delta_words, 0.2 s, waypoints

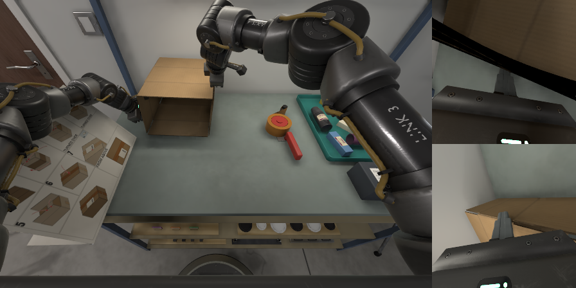R 6 343 633, 1 78 62, -2 62 -78, 0. L -326 539 640, 31 85 43, 13 41 -90, 0. Base. Head 0 49. Camera 1406, 0 76 65, 100 0 0

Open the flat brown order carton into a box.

R right 60 down 22 near 1 tipaway 0 L right 3 away 1 tipleft 7 open 1 B500500500 E499497
